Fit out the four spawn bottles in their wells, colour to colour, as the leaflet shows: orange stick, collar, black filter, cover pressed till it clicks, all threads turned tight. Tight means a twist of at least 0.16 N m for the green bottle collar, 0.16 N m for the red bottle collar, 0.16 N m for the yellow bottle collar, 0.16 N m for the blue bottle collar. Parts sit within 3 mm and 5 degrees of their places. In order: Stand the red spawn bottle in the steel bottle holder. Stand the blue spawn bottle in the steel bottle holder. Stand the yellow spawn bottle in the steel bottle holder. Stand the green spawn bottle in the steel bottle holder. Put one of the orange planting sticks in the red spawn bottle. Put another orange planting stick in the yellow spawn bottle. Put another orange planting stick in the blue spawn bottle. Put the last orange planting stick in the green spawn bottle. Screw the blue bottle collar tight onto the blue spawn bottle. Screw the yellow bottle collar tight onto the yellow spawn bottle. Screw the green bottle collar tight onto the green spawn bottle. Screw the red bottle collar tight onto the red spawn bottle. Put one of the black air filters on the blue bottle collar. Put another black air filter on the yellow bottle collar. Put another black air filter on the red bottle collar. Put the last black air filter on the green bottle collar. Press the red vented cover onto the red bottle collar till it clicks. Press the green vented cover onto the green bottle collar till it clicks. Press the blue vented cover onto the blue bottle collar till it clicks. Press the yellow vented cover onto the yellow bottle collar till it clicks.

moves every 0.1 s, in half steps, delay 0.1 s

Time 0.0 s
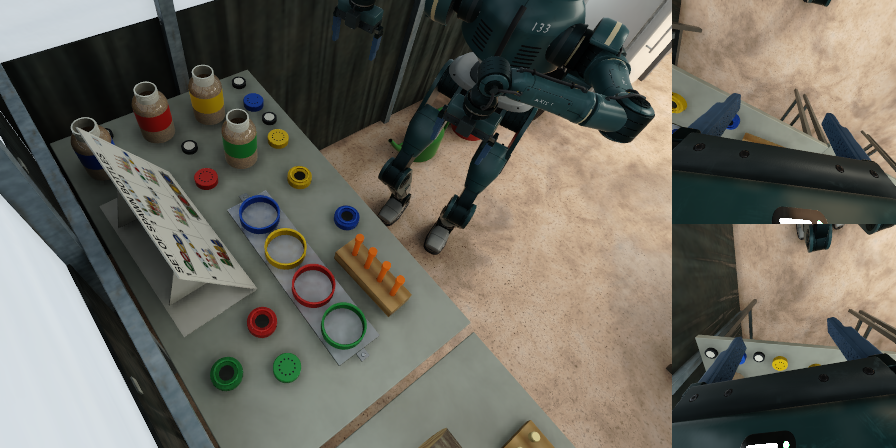C558 R531694510499600499584500445110e531636585 L594695426500600500584500446110e668650418

hold
B503500500
B510498500
B521496501
B532494501
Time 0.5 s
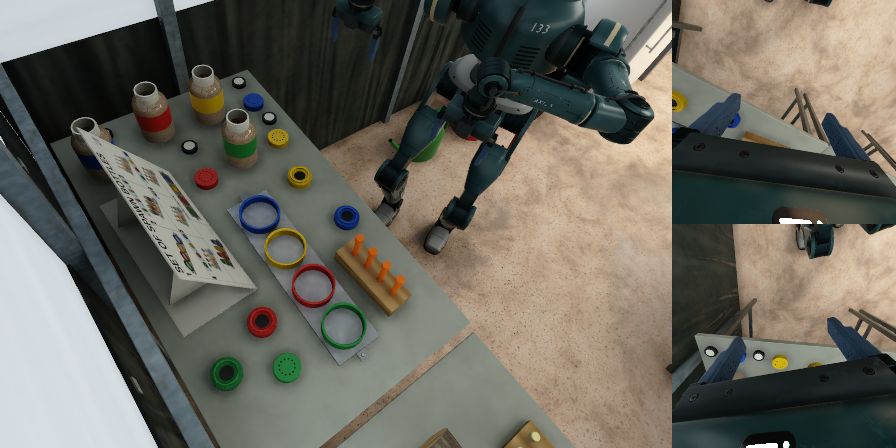C558 R530694508499600499584500445110e530636584 L592695424500600500584500446110e666650417

B541493501
B549492501
B555491502
B560490502
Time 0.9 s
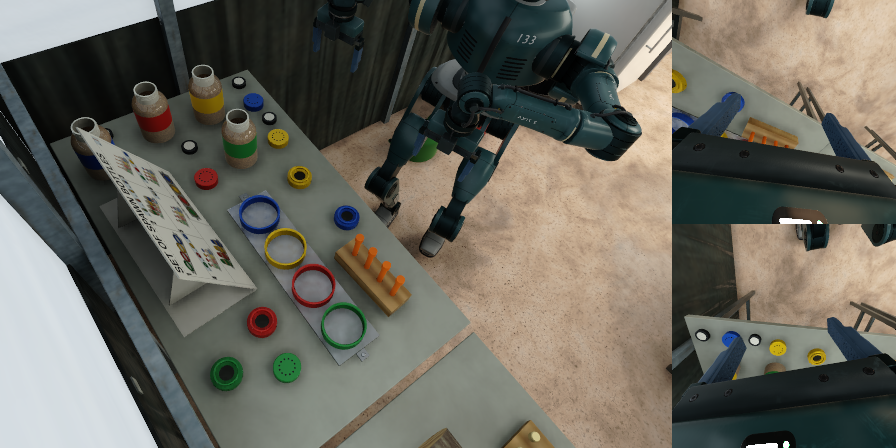C558 R517694494499600499584500445110e518636571 L579695409500600500584500446110e655650404

B564489502
B566489502
B565489502
B563489502
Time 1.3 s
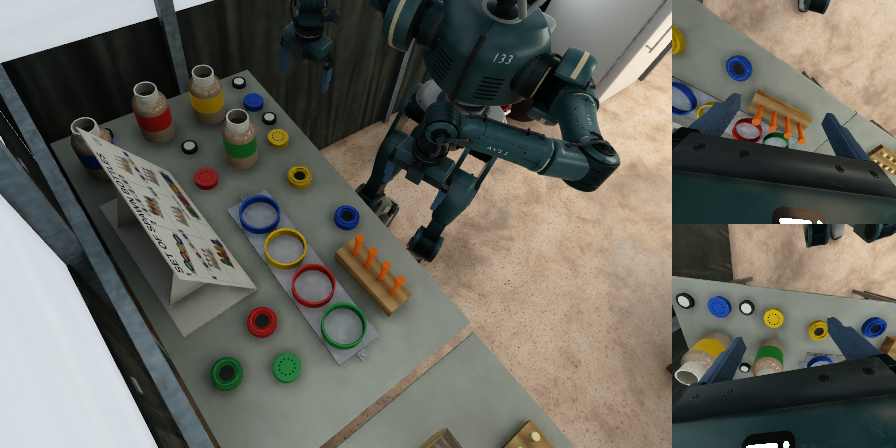C558 R497694472500600499584500446110e499636550 L560695388500600500585500447110e637650384

B560489502
B556490502
B549492501
B541494501
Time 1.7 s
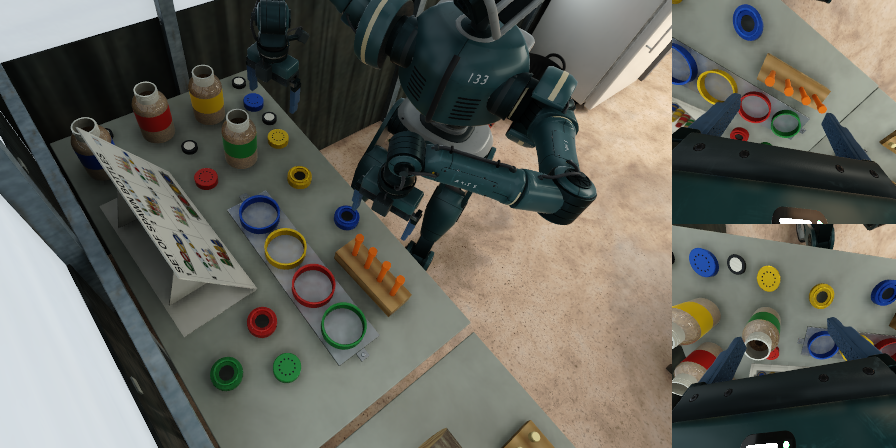C558 R479694452500600499584500446110e480636529 L543695368500600500585500447110e619650364

B531495501
B522496501
B511498500
hold
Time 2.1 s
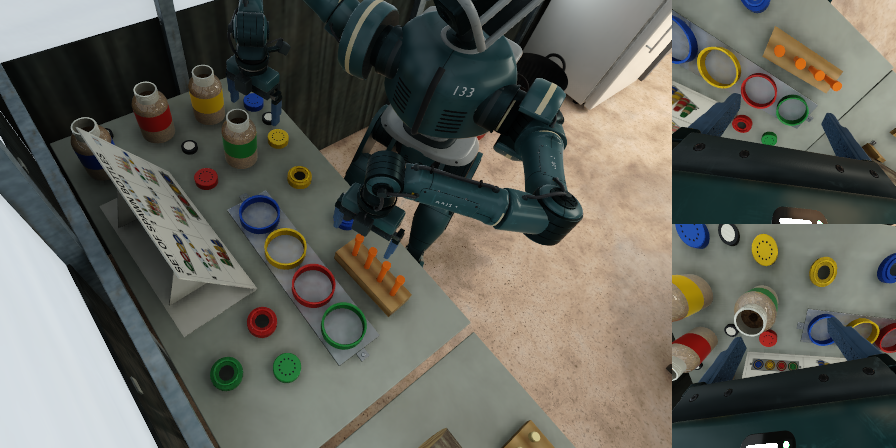C558 R471694442500600499585500447110e470636518 L535695358500600500585500447110e610650353

hold
hold
hold
hold
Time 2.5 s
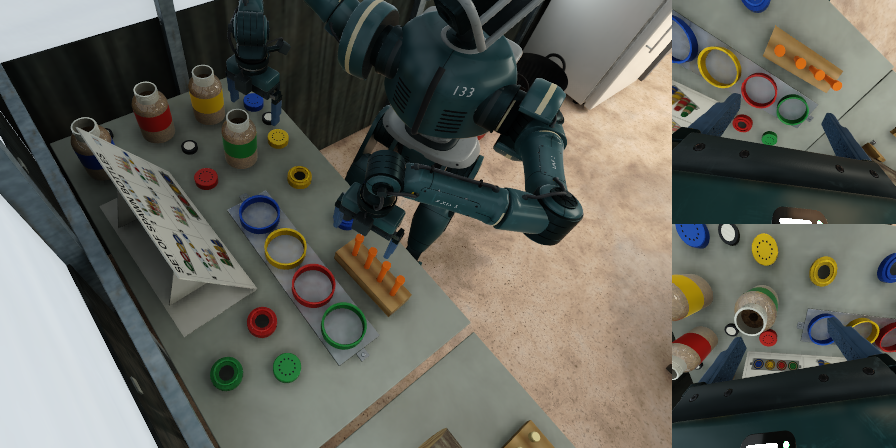C558 R471694442499600499585500447110e470636517 L535695359500600500585500447110e609650353

hold
L528498497
L560498492
L587496487
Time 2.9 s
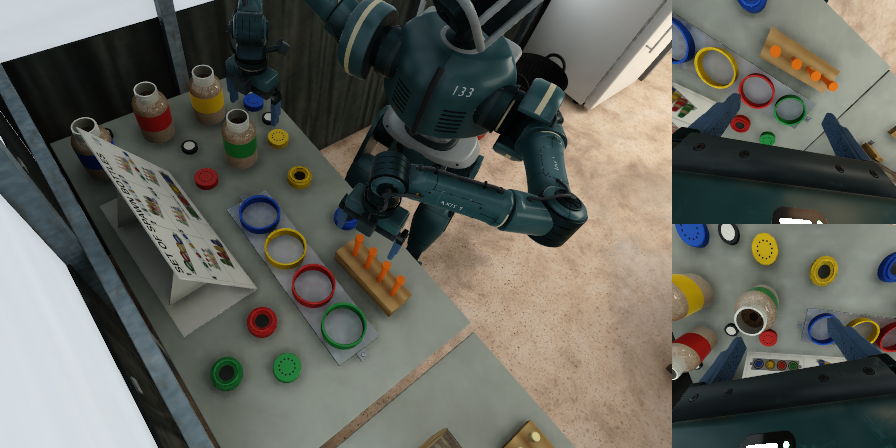C558 R471694442500600499585500447110e469636517 L541695358500600500585500447110e615650351

L602496486
L608496487
L610496486e608506503
L612494486e610502513
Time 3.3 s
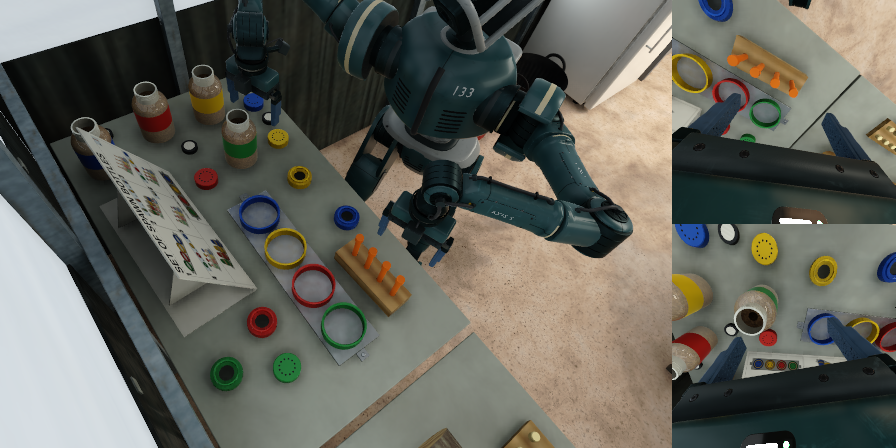C558 R471694442500600499585500447110e469636517 L561694355499600500585501447110e632652349

L612494486
L610496486
L605496485
L591496487
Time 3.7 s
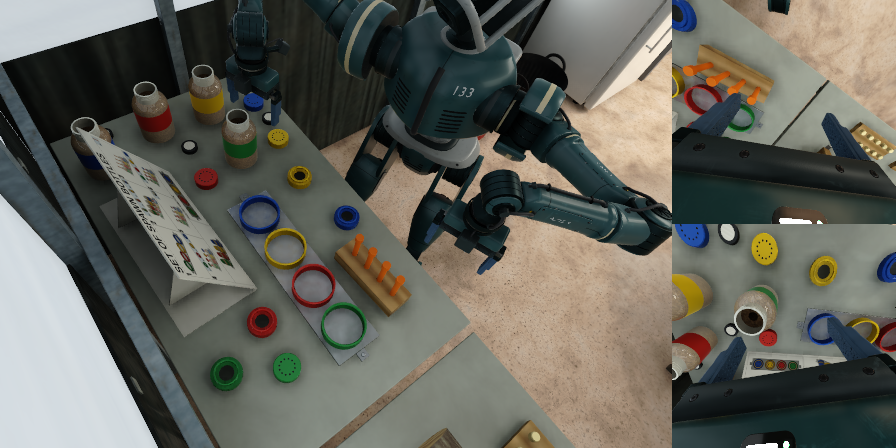C558 R471694442500600499585500447110e469636517 L588693352499600500585501447110e661655355

L571496489
L538498495
L512500499
hold
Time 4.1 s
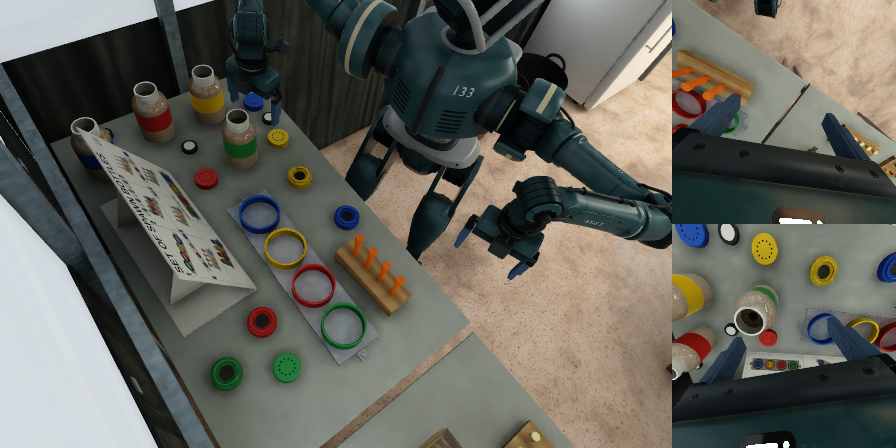C558 R471694442499600499584500447110e469636517 L598692351499600500585501447110e670658359

hold
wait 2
R499500502500498500500
R497500503498496499500
R495500505498494499500e502506510
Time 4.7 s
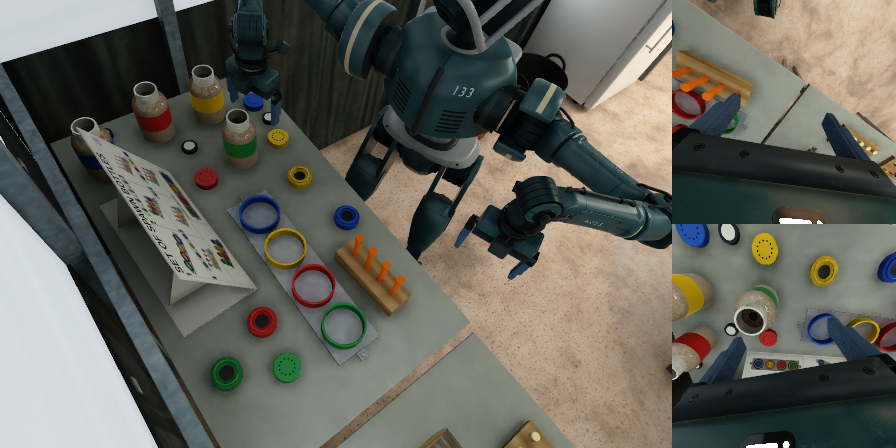C558 R471694442499600499585500447110e469636518 L598692351500600500585500447110e670657359

R494498508498494499500e505502511
R494498508497492497500e503508514
R494500510495488497500e503514514
R492500510495486497500e503516520
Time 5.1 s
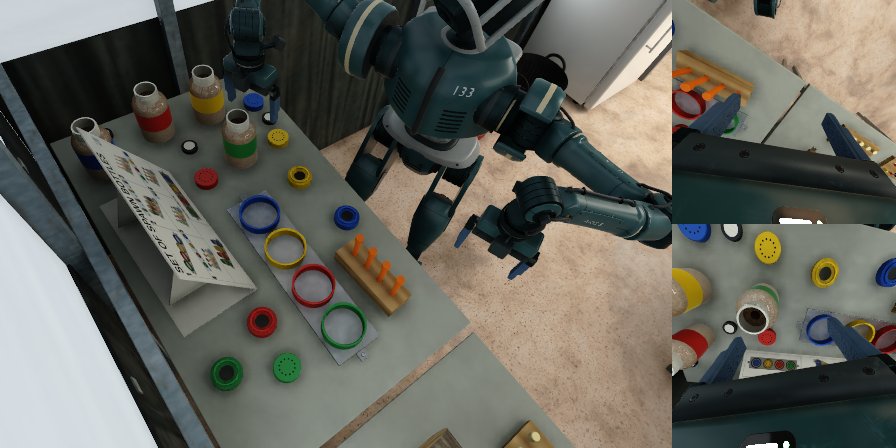C558 R470694444501600497587497451110e470638520 L598692351500600500585500447110e670657359

R492500510495484495500e503518520
R492502510493482496500e503522520
R494504510493480496500e503524520
R496504507490476494500e500530518
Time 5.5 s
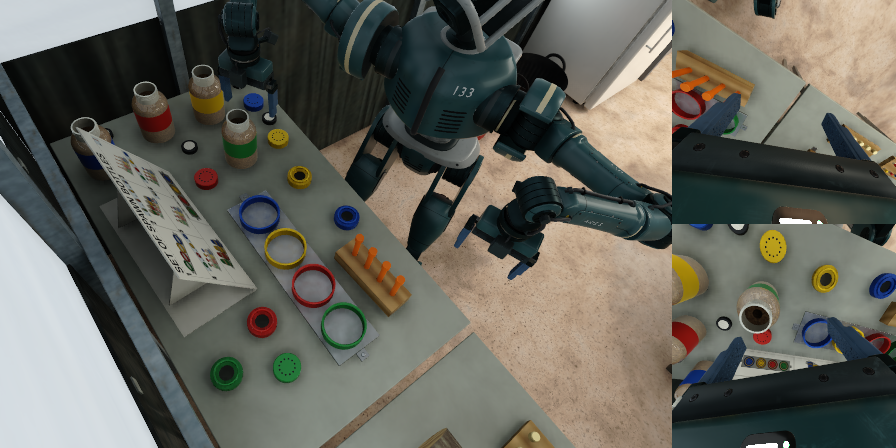C558 R468694446505600493592493463110e470642525 L598692351500600500585500447110e670657359

R499506504490472494500
R500506502488470495500
R502508501488468495500
R505508497486464495500e496538507
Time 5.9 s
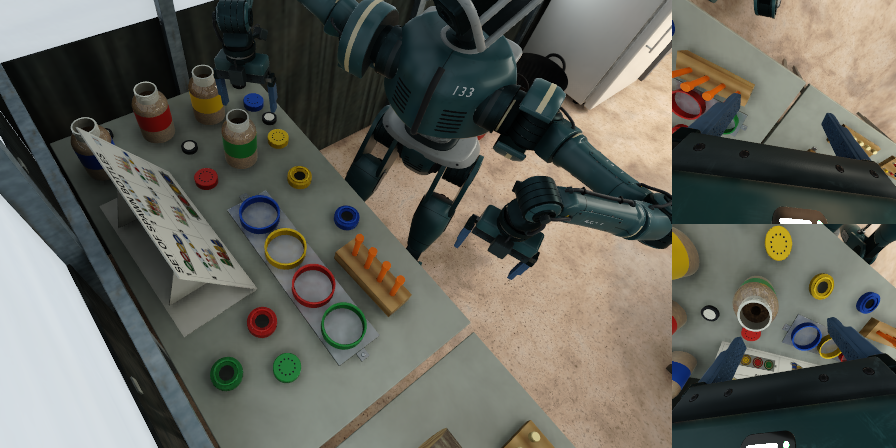C558 R468695447511598486598486483110e470650528 L598692351500600500585500447110e670657359

R506508492485462495500e492546502
R509508487485458495500e491540498
R513506485485454497500e487538491
R514506480484452500500e485538487
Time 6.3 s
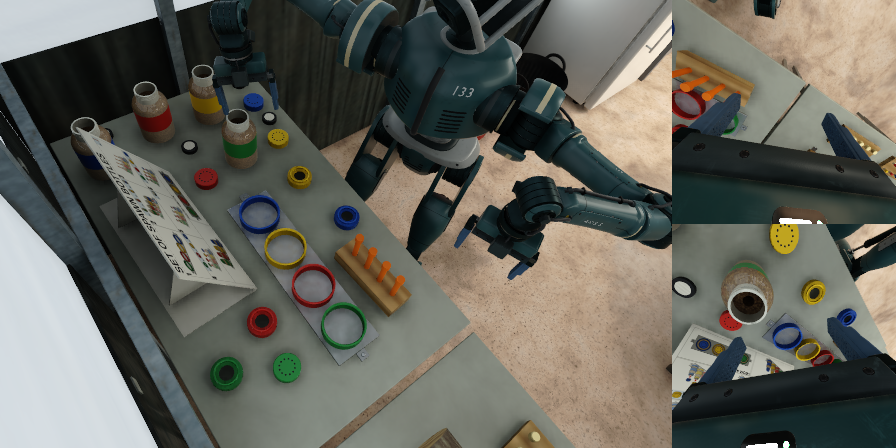C558 R469697445520596480598483514110e469658529 L598692351500600500585500447110e670658359

R515504478482450500500e483532481
R519502475482448502500e484528477
R520500473482446504500e483526471
R522498470482444504500e482522467
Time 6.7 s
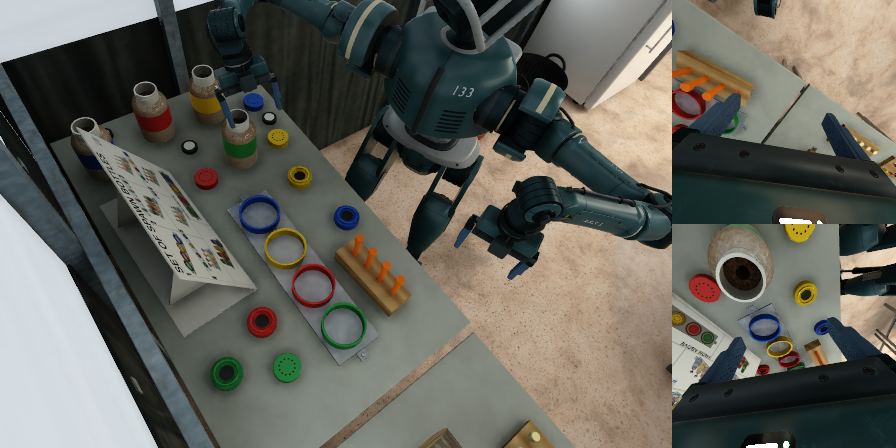C558 R473698440528593477582489556110e465667524 L598692351500600500585500447110e670658359

R522496470483442506500e481512463 Le500496502
R522494470484442510500e483504463 Le500498502
R520492473484442512500e483500461 Le500500502
R521490475486442511500e484494461 Le500500502
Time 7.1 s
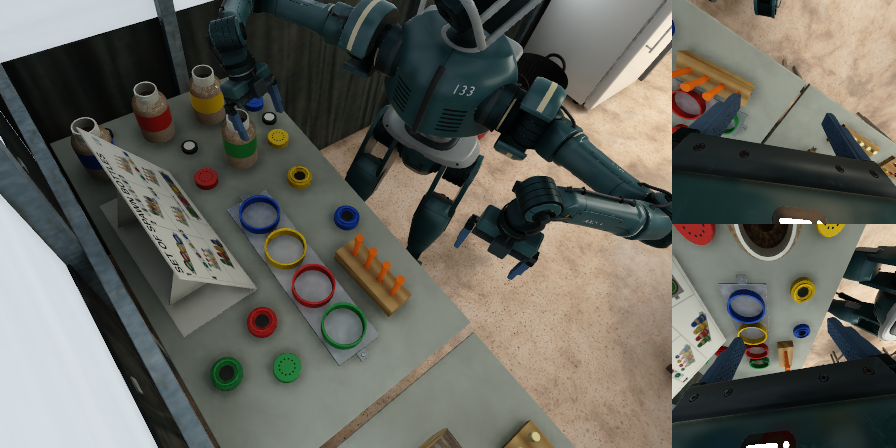C558 R478697433532592479551502586110e461668515 L598692351500600500585500447110e670657359

R517488475489444513500e488488460
R515486478489446515500e489480462 Le500498500
R514486480489446515500e492476465
R510484483492448516500e493474469
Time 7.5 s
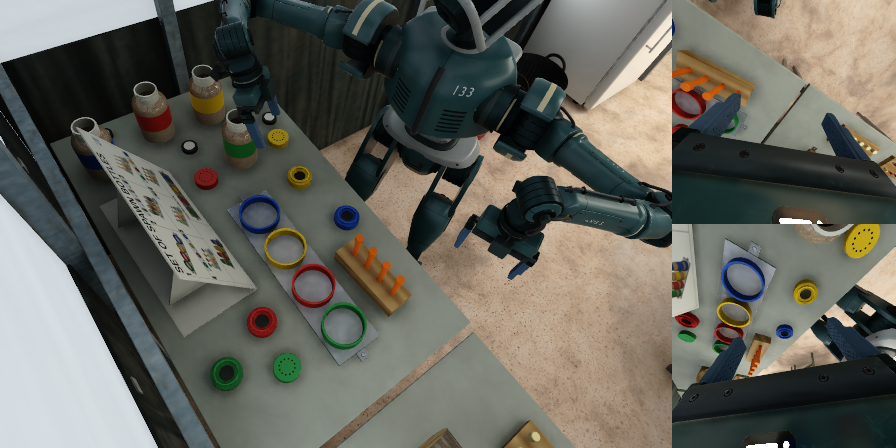C558 R481695429531594484515512598110e459666509 L598692351500600500585500447110e670657360

R507484486494452518500e495464472
R504484489496454517500e498462474
R500484492497456515500e500462475
R499484494497460515500e502466481
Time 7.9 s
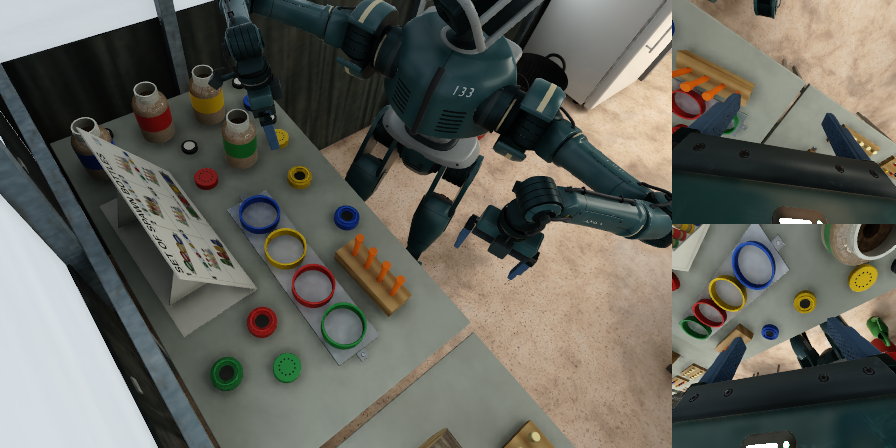C558 R483691426524597490476516596110e458659502 L598692351500600500585500447110e670657360

R497484497500464516500e504462483
R496484499502466516500e505464486 L500500500
R494484499501470514500e506466490
R492486500501474512500e507468494
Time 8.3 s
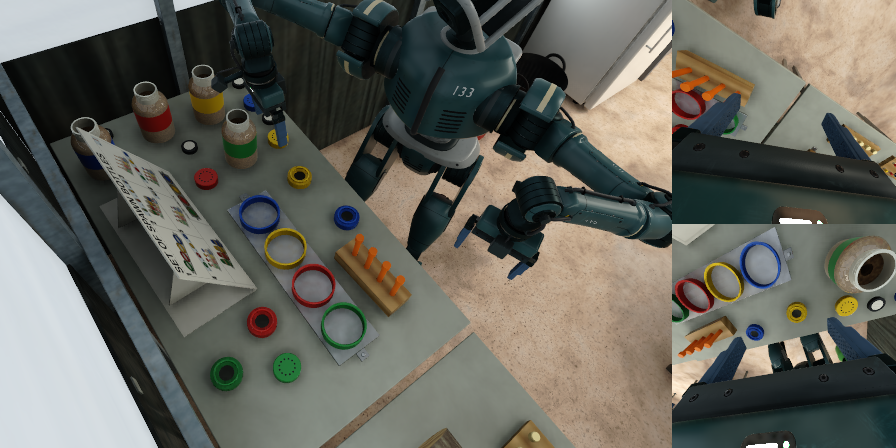C558 R483688425514599495448512585110e458651498 L598692351500600500585500447110e670657360

R492486500501478512500e509468494
R492486502503480512500e507474496
R493488504502482510500e507478496
R493490504502486508500e506482499
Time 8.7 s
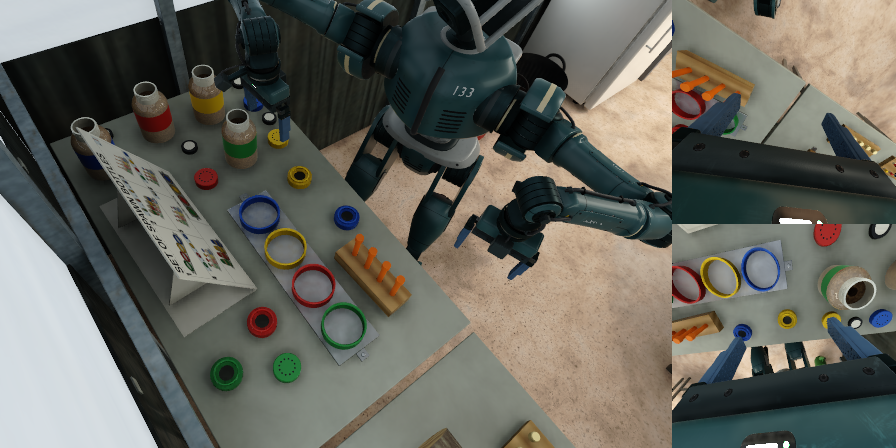C558 R481684425505600498433505574110e460644497 L598692351500600500585500447110e670657360

R494492501501490506500e506484499
R496494501503492503500e505486497
R498496500
R498498500500498502500
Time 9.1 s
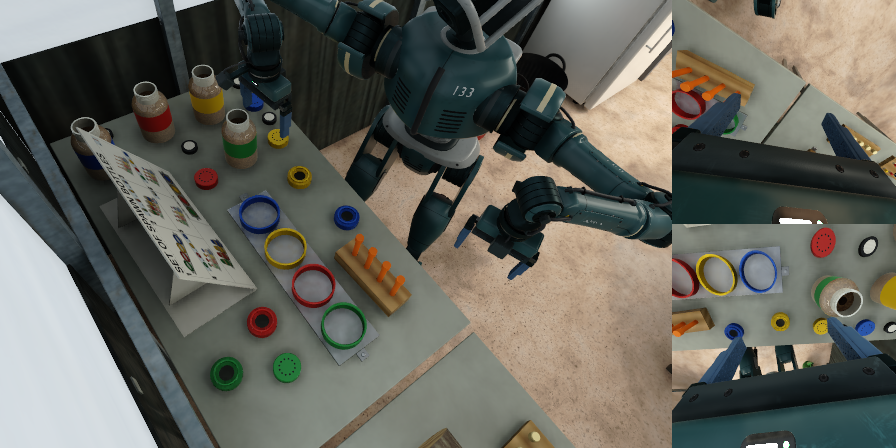C558 R480682425501600500426500567110e461640497 L598692351500600500585500447110e670657360

hold
hold
R478504511500508500500
R453510526500518500470
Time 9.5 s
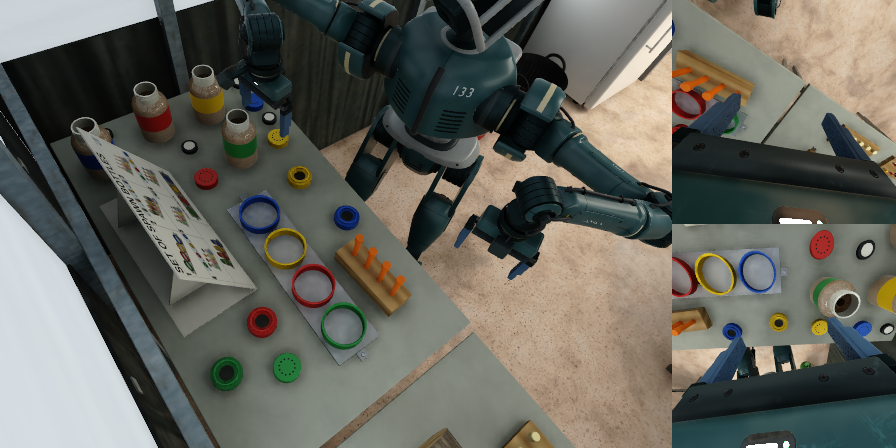C558 R479682425500600500426500567110e461640497 L598692351500600500585500447110e670657360

R431518537500526500500
R418520542500532500500
R412522546500534500500e502540551
R410522546500534500500e504534544
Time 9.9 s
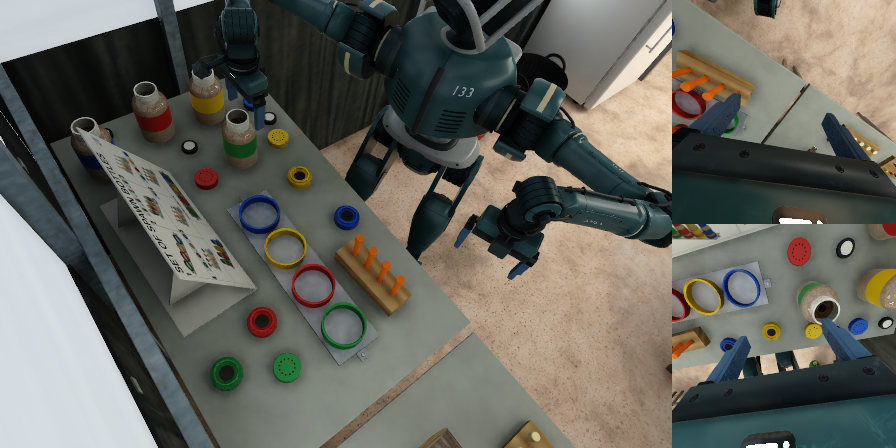C558 R466686433500600500439500579092e460648505 L598692351500600500585500447110e670657360

R410520546500534502500e504532536
R410520546500534502500e505530530
R410522546500534502500
R410522546500532502500
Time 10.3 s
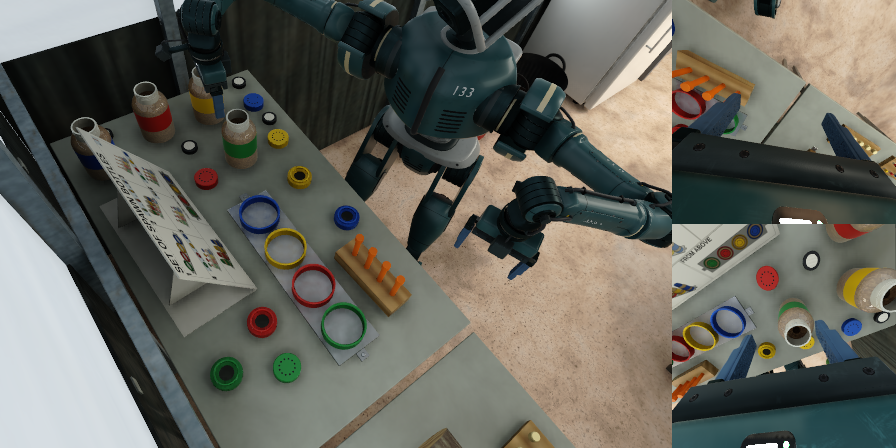C558 R444691445501600500465501594080e462657515 L598692351500600500585500447110e670657360

R410520546500532502500
R410520546500534502500
R410520544500534502500
R410522544500534500500
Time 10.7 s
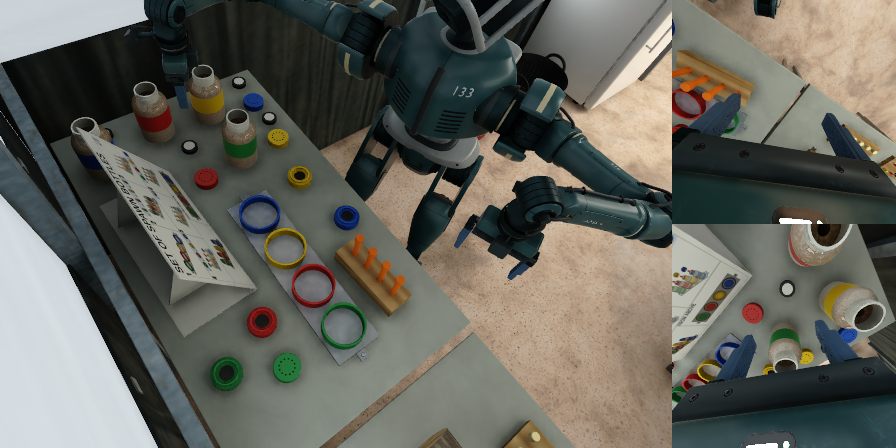C558 R426695454500600500486500599080e462659517 L598692351500600500585500447110e670657360

R410522544500532500500
R413520541500532502500e493484477
R426516534500528502500e494484477
R442510526500520502500e497486478
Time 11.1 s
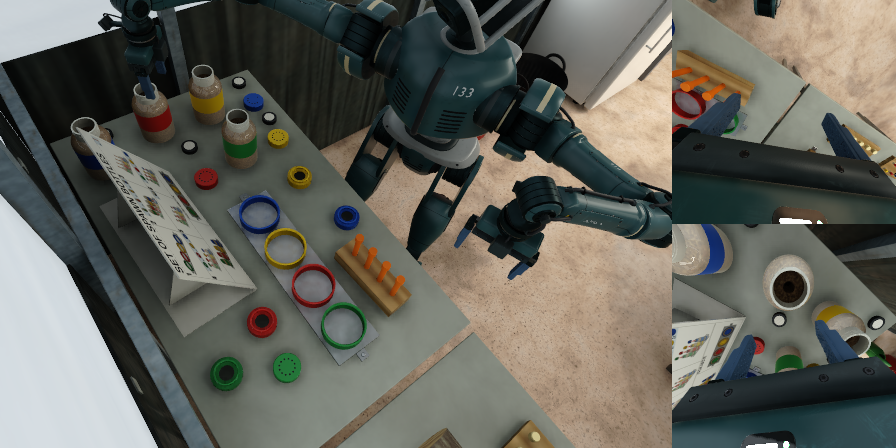C558 R407700464501600500511500599080e461658514 L598692351500600500585500447110e670657360

R468506514500510502500
hold
hold
R500500498
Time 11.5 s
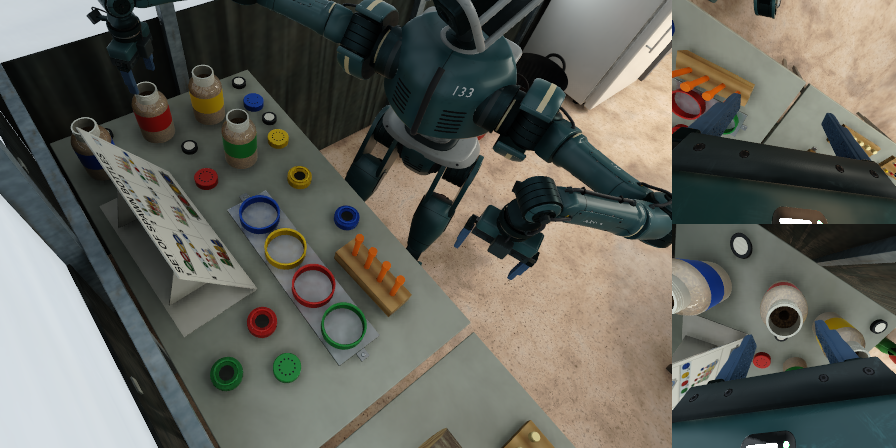C558 R399702468501600500521500598080e460656510 L598692351500600500585500447110e670657360

R498502499
R497516503
R495532505
R497546505498500500500
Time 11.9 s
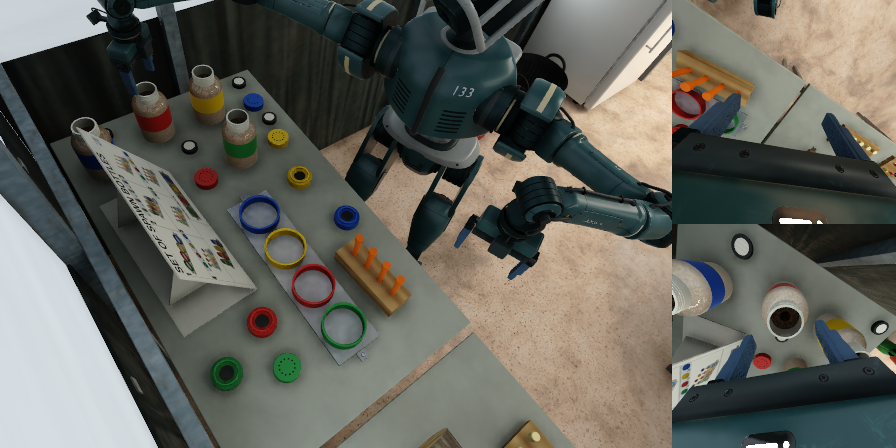C558 R399703468500600500521500598080e460657510 L598692351500600500585500447110e670657360

R498550500
R500544500
R500534500
R500518500
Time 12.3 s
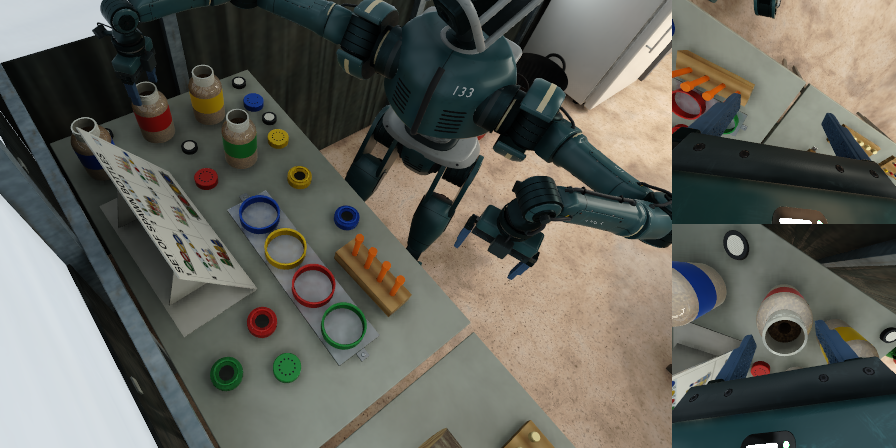C558 R399713469500600500521500598080e460660511 L598692351500600500585500447110e670657360

hold
hold
R502500500500500500460
hold
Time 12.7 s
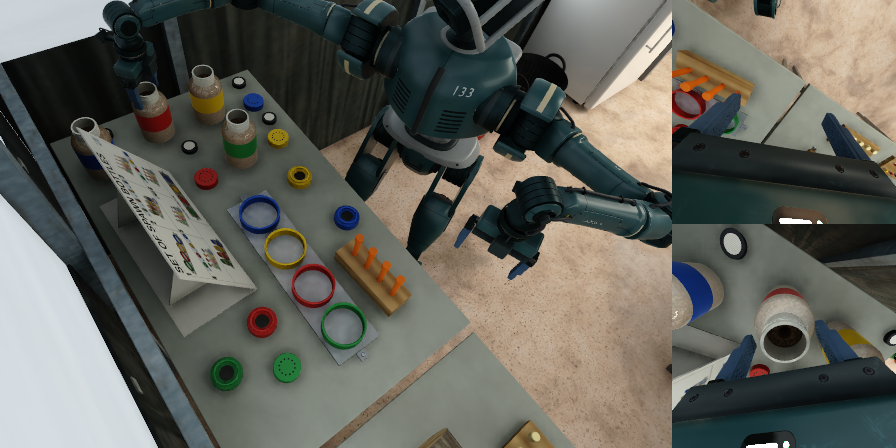C558 R399716469500600500521500598077e460660512 L598692351500600500585500447110e670657360

hold
hold
hold
hold
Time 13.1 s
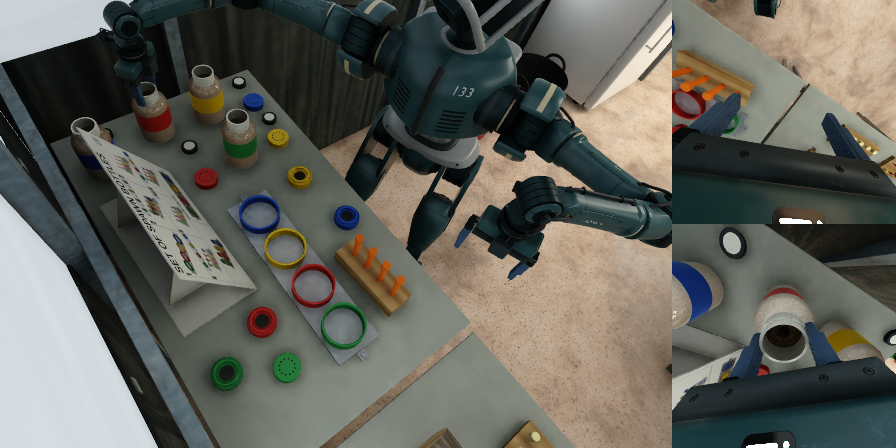C558 R399716469500600499521501598054e460660512 L598692351500600500585500447110e670657360

hold
hold
R501480498
R506462492
R528458471
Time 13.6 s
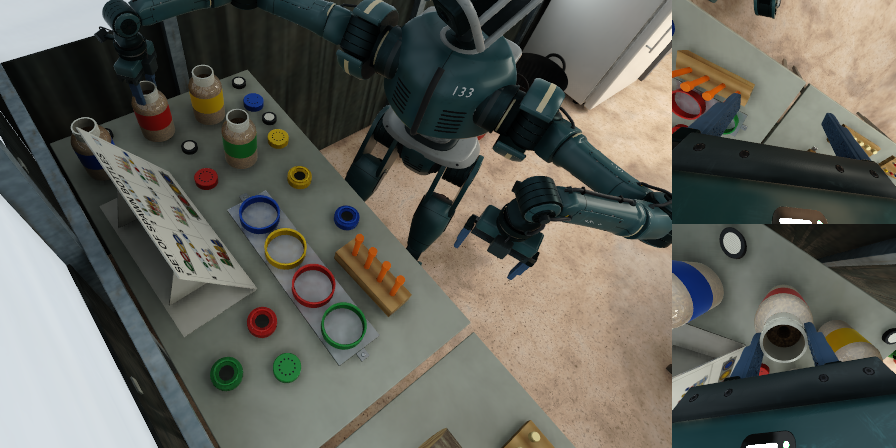C558 R399713468500600500521500598053e460660512 L598692351500600500585500447110e670657360

R552466451
R569474434
R577480426
R580484423500500500500
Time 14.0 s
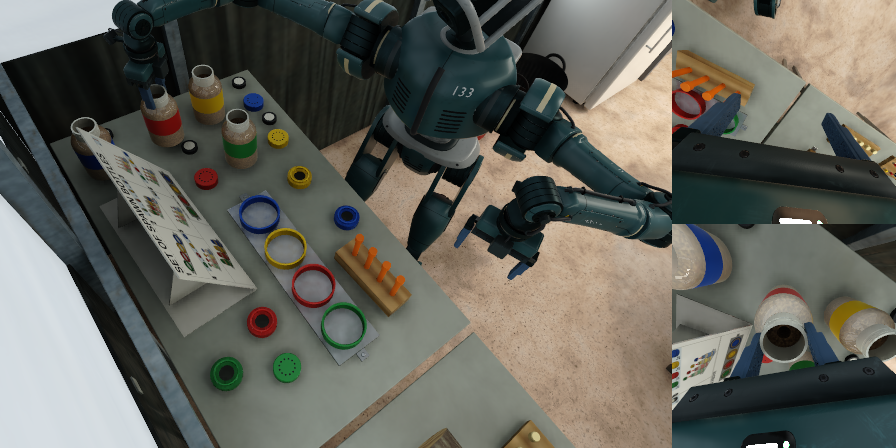C558 R413707455500600500521500598053e460659512 L598692351500600500585500447110e670657359

R582488423
R582490423
R580492423e494476466
R580492423e494470458
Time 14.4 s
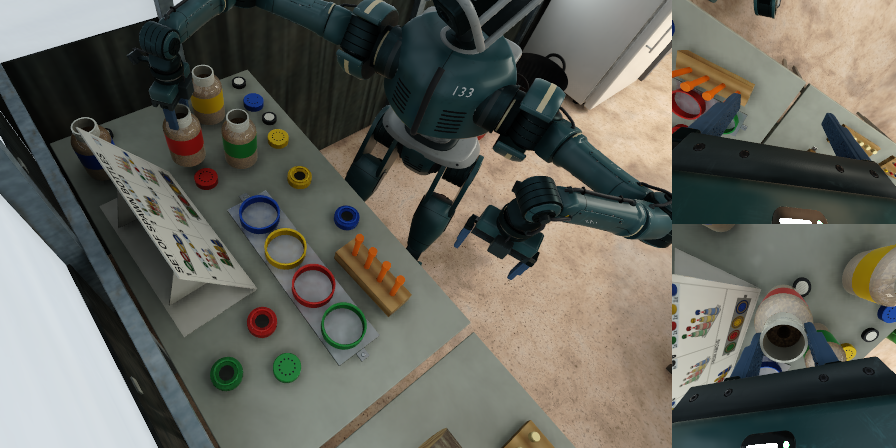C558 R428705440500600500521500598053e459657509 L598692351500600500585500447110e670657359

R580492423
R581492425
R580492423
R580494423e500470432
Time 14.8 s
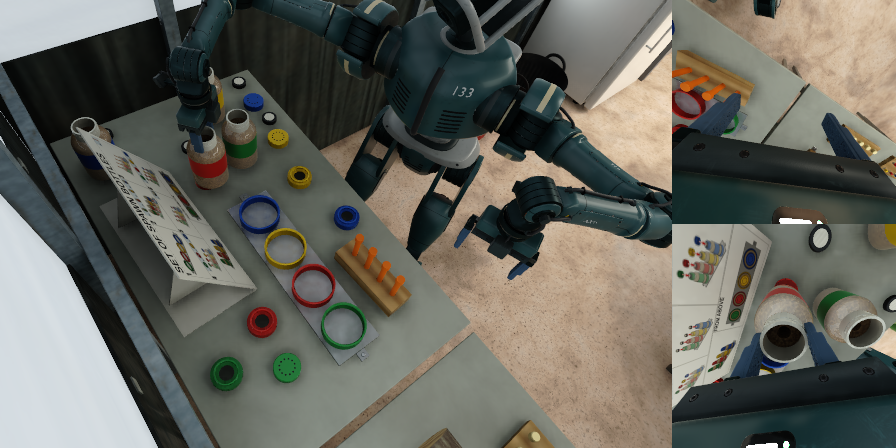C558 R445704423500600500521500598053e458652498 L598692351500600500585500447110e670657359

R580494423e505466427
R581494425
R581494425
R580494423
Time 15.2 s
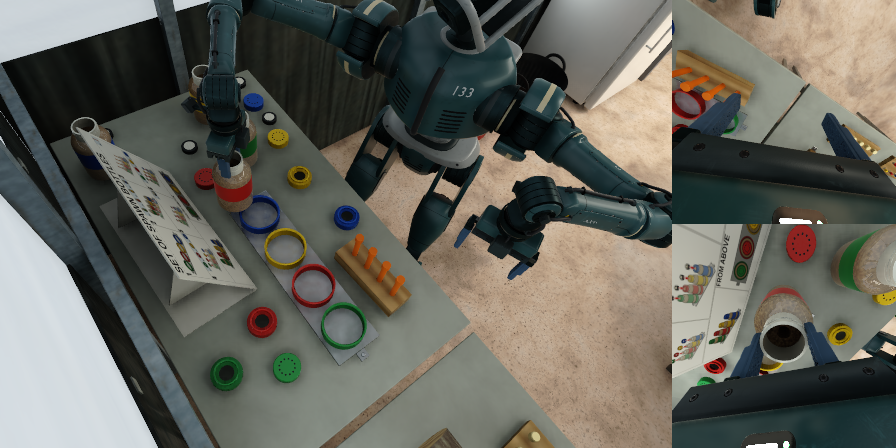C558 R465704404500600500521500598053e459645478 L598692351500600500585500447110e670657359

R580494423e525478414
R579494424e531478415
R579492424e535484414
R581494425e539490415
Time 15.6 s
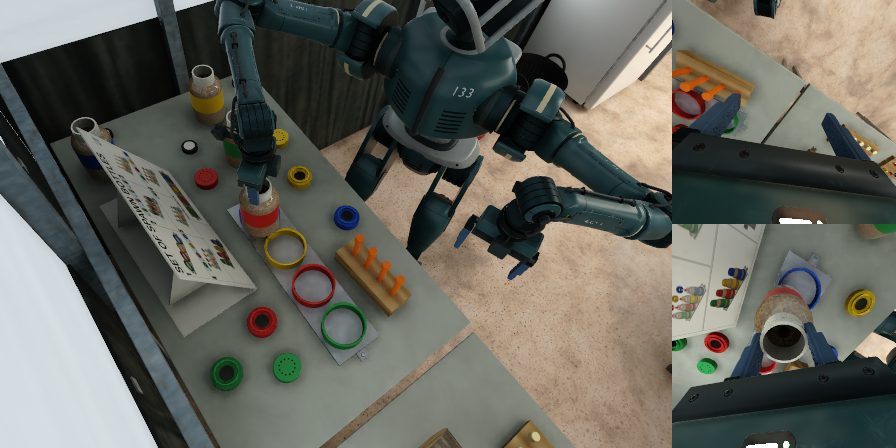C558 R480703389500600500521500598053e464642464 L598692351500600500585500447110e670657359

R581496425e546494415
R580496423e552496418
R579494424e559500418
R579496426e565504421
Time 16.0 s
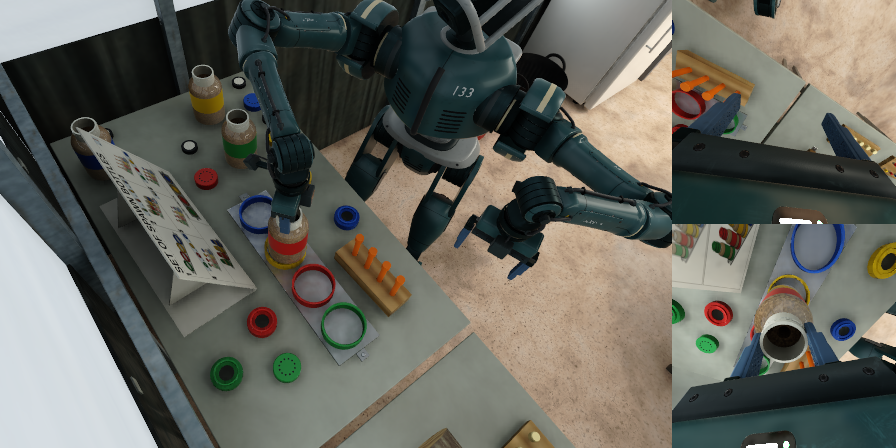C558 R500702370500600500521500598053e477640440 L598692351500600500585500447110e670657359

R577496428e569508426
R567496437e565510437
R552496451e553510455
R527496475e529504477
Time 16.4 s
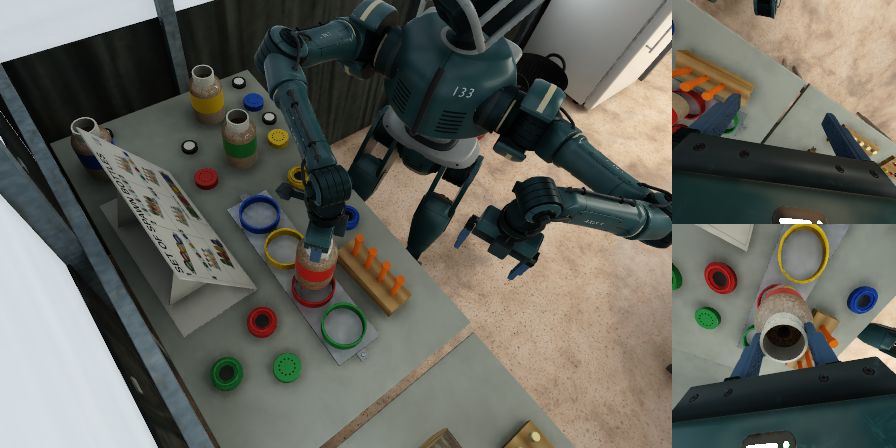C558 R514702357500600500521500598053e488642429 L598692351500600500585500447110e670657359

R506496492e509500494
R498498500
hold
hold
hold
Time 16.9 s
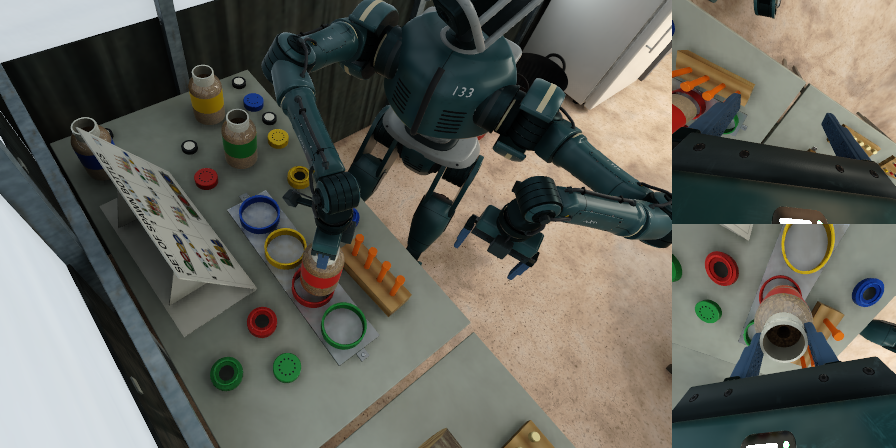C558 R516702355500600500521500598053e492643425 L598692351500600500585500447110e670657360

hold
R500496502
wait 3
R489508498
R481522496
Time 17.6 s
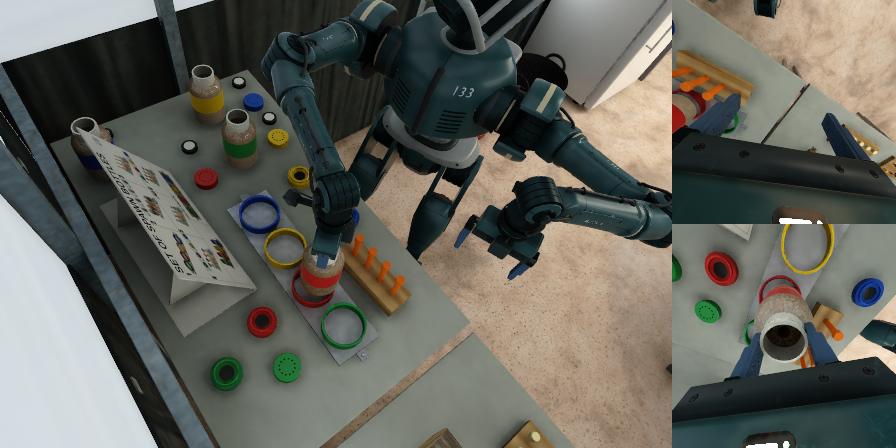C558 R516702355500600500521500598053e492643426 L598692351500600500585500447110e670657360

R485532497
R496532499
R502532500
R500530500e501512494
